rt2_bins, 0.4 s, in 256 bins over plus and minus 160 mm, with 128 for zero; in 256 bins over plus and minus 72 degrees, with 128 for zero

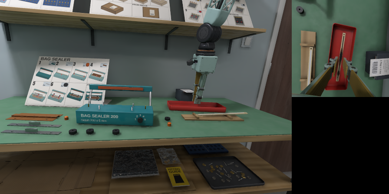R 147 -608 62, -3 -16 -99, -15 -98 16, 22. Base. Camera 540 101 237, -14 -96 -23, -99 13 4

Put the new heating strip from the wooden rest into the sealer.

0 103 183 153 137 130 130 223 128 128 128
